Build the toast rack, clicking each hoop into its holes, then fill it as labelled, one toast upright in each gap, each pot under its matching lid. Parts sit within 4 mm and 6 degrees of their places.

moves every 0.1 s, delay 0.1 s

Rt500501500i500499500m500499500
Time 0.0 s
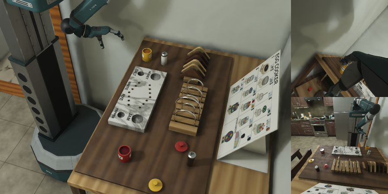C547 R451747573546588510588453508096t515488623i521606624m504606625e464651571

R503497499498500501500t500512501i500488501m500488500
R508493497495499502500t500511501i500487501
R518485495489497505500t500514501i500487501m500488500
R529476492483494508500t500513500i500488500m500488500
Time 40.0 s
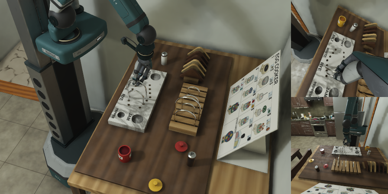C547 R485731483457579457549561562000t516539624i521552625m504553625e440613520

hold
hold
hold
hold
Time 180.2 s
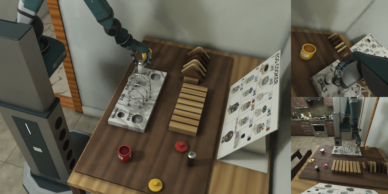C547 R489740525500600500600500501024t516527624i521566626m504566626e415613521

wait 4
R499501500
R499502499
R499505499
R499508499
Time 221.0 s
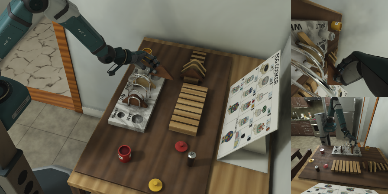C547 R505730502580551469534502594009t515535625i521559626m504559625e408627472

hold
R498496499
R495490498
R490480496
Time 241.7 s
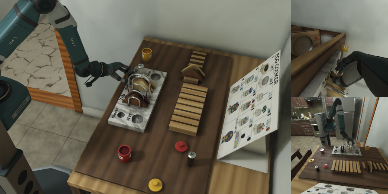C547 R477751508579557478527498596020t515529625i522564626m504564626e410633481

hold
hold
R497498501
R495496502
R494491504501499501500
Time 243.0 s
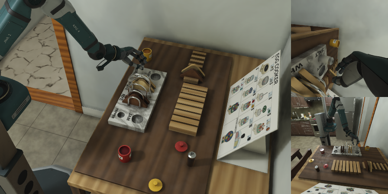C547 R496735518576561478529499596020t515529625i522564626m504564626e406628479

R552498518500501502500
R551505518500501502500
R550511518500501502500
R547519517500501502500
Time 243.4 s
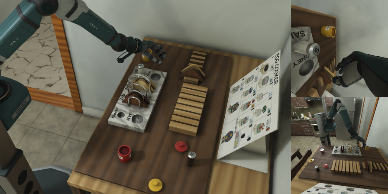C547 R515735524574563476531501595020t515529625i522564626m504564626e413637481

R544524516500501501500
R539526515500501501500
R533524513500501501500
R523518509
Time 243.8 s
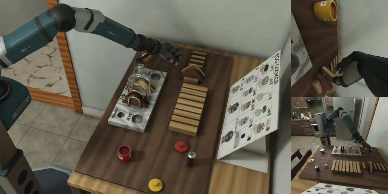C547 R536745531571565474533502594020t515529625i522564626m504564626e425662486

R513512506
R505506503500500500500
hold
R500500501
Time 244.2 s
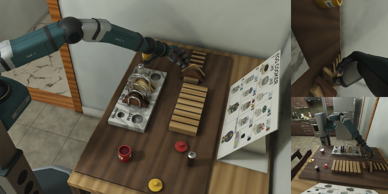C547 R541749533571566473533502594020t515529625i522564626m504564626e427668486

hold
hold
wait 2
R503503499
R507507497
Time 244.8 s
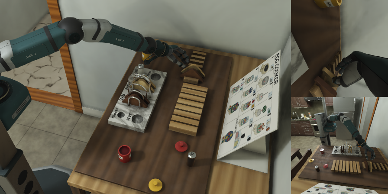C547 R541749533571566474533502594020t515529625i522564626m504564626e427670486

R510510496500501500500
R512510496t500507500i499494500m500494500
R509509497
R506506498499500500500t500507499i500494499m500494499
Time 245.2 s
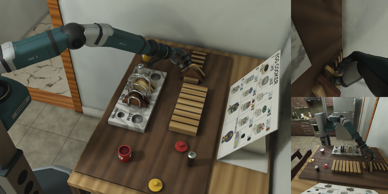C547 R546753532570566472534503594015t515532625i521561626m504562626e429677486

R503503499t500503499i500495499m500494499
R501501499500500500500t501505498i500497499m500498499
Rt501507498i500497499
Rt501507498
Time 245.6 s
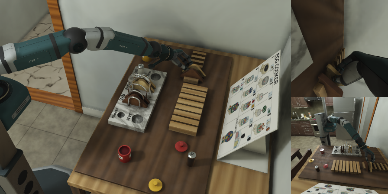C547 R547754531570566472534503594009t515534625i521558626m504558626e429679486

hold
R500499500
R500496500
R499489499
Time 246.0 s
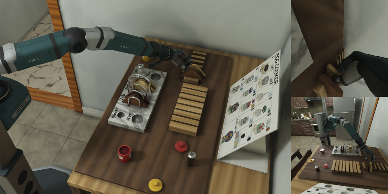C547 R547754531570566472534503594009t515535624i521559626m504559626e429679486

R497480498
R493470497
R489463495
R483459492
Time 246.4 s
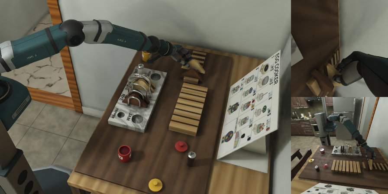C547 R544742530570565472534503594009t515535624i521559626m504559626e427666485

R478458490
R472463487
R466471484
R459481480
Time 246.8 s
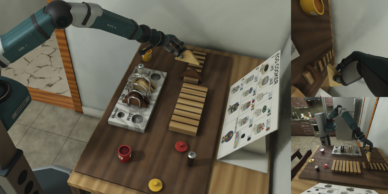C547 R532727525571565472534503594009t515535624i521559626m504559626e418644481

R454488478
R452492477
R451494477
R451494476
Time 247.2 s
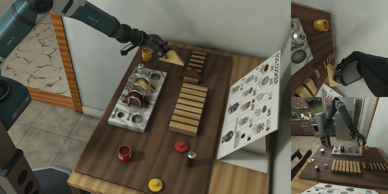C547 R512722516571565472534503594009t515535624i521559626m504559626e406627476

R451493476
R452493476499500500500
R452493477
R453492478
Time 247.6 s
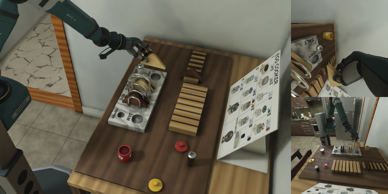C547 R494719508571565472534503594009t515535624i521559626m504559626e396618471

R455491479
R463492482
R472494486
R484497491
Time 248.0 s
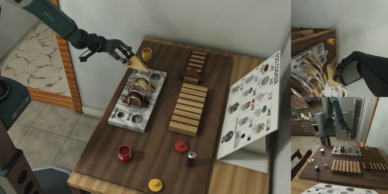C547 R476716500571565472534503594009t515535624i521559626m504559626e382609465

R492499495
hold
R500500499
hold
hold
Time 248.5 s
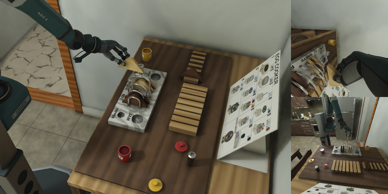C547 R473715498571565472534504594009t515535624i521559626m504559626e378608463

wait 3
R499502500499499497500
R499505500499498495500
R499513500498498495500
R500520500498498496500
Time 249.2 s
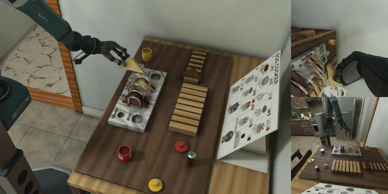C547 R472717498574561472533503594009t515535624i521559626m504559626e381609464

R500526500
R500528501
R500529500
R500528500
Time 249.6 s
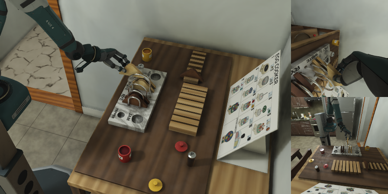C547 R473726498576559473531504595009t515535624i521559626m504559626e389613468

R500528500
R499528501
R499528501
R500526500
